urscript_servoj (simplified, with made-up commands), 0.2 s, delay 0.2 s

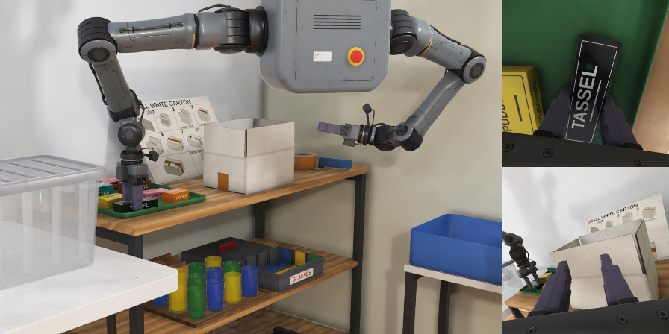R joints 51 71 -120 113 51 32 -115, 375 -187 212, 51 85 14, 85 -49 -16, 40. L joints 80 84 -124 112 -47 -16 -137, 274 462 21, 0 0 -100, -93 -37 -1, 39. Torso joints 562. Base. Camera -1909 893 551, 92 -34 -19, -34 -94 1
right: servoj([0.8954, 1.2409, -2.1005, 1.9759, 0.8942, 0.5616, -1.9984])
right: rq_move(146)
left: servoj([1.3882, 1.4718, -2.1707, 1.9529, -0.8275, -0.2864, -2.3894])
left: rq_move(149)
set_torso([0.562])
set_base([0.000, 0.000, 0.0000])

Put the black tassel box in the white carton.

right: servoj([0.8953, 1.2398, -2.1000, 1.9744, 0.8958, 0.5622, -1.9988])
left: servoj([1.4699, 1.5690, -2.0733, 2.0672, -1.0214, -0.2690, -2.3187])
left: rq_move(162)
set_base([0.000, 0.000, 0.0001])
